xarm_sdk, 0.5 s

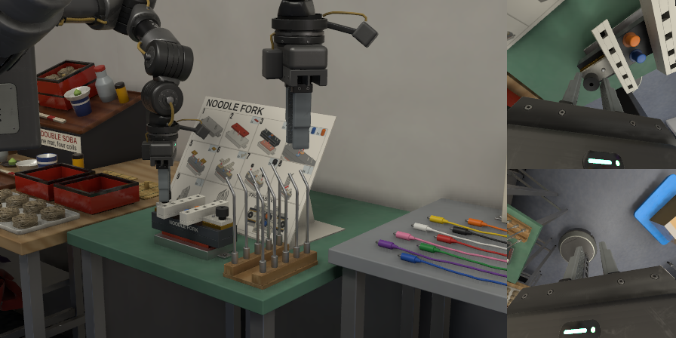R 440 -401 351, -1 0 -100, -17 -99 0, 28. L 408 255 103, 0 0 -100, -30 -95 0, 34. Base. Camera 65 -1295 549, 32 92 -24, 94 -33 0
right.set_servo_cartesian([440.3, -401.4, 350.7, -179.9, 0.3, -9.9])
right.set_gripper_position(215)
left.set_servo_cartesian([408.0, 254.9, 102.5, 179.7, 0.0, -17.7])
left.set_gripper_position(260)
base.move(0.0, 0.0, 0.0)

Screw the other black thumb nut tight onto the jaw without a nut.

right.set_servo_cartesian([440.1, -401.2, 350.8, -179.9, 0.3, -9.9])
left.set_servo_cartesian([408.2, 255.4, 102.5, 180.1, -0.2, 52.1])
left.set_gripper_position(256)
base.move(-0.1, 0.0, 0.0)
